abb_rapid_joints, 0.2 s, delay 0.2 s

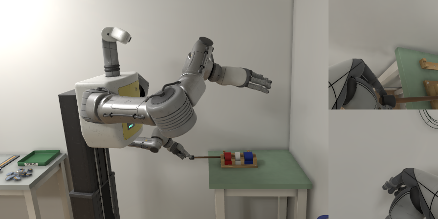R joints 81 53 -44 122 -135 81 -45, 612 -5 544, 46 76 -47, 86 -51 1, 104, tips 9 -10 133, 25 112 135, 7 113 135, -11 113 131. L joints -50 13 -4 132 -18 -48 139, 269 431 44, 82 -16 -56, 15 -87 47, 8, tips 16 -33 134, 17 -66 135, 7 -49 68, -11 -47 60. Torso joints 832. Base. Camera 606 -1111 732, -28 93 -24, 96 27 -8
T_ROB_R: MoveAbsJ [81.3,52.6,-44.2,121.6,-135.2,81.0,-44.7], vmax, fine, tool0;
T_ROB_R: g_MoveTo 103.7;
T_ROB_R: Set_thumb [8.8,-10.0,133.1];
T_ROB_R: Set_index [24.9,112.2,134.9];
T_ROB_R: Set_middle [6.5,112.7,135.3];
T_ROB_R: Set_ring [-11.4,113.1,131.4];
T_ROB_L: MoveAbsJ [-49.7,12.7,-4.0,131.8,-18.4,-48.2,139.4], vmax, fine, tool0;
T_ROB_L: g_MoveTo 7.8;
T_ROB_L: Set_thumb [15.8,-33.4,133.7];
T_ROB_L: Set_index [16.7,-66.2,135.0];
T_ROB_L: Set_middle [7.4,-48.6,68.2];
T_ROB_L: Set_ring [-10.7,-47.1,60.1];
Set_torso [831.6];
Set_base [0.0,0.0,0.0];

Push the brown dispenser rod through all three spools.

T_ROB_R: MoveAbsJ [81.3,52.7,-44.1,121.7,-135.2,81.1,-44.6], vmax, fine, tool0;
T_ROB_L: MoveAbsJ [-36.8,15.8,-3.5,128.6,-15.5,-58.1,139.1], vmax, fine, tool0;
T_ROB_L: g_MoveTo 0.0;
T_ROB_L: Set_thumb [19.5,-69.1,118.1];
T_ROB_L: Set_index [23.6,-32.5,118.2];
T_ROB_L: Set_middle [7.4,-48.7,68.2];
T_ROB_L: Set_ring [-10.7,-47.2,60.1];
Set_base [-0.2,0.2,0.0];
